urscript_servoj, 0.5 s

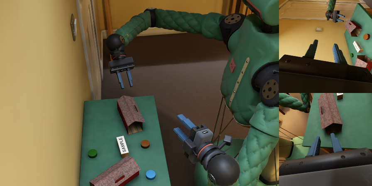R joints 71 53 -66 120 -65 62 -40, 636 -72 79, -13 77 -63, 99 17 0, 31. L joints 27 22 38 133 -70 96 -114, 508 376 253, 37 -93 0, 19 8 -98, 45. Torso joints 456. Camera 719 1082 1008, -9 -76 -65, -99 15 -3
servoj([1.2376, 0.9219, -1.1486, 2.0925, -1.1341, 1.0787, -0.7032]) # right
rq_move(182) # right
servoj([0.4727, 0.3763, 0.6593, 2.3225, -1.2184, 1.6699, -1.9837]) # left
rq_move(150) # left
set_torso([0.456])

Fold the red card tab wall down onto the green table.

servoj([1.2627, 0.9552, -1.1036, 2.0760, -1.0676, 1.1363, -0.7217]) # right
rq_move(150) # right
servoj([0.4731, 0.3764, 0.6585, 2.3218, -1.2190, 1.6699, -1.9837]) # left
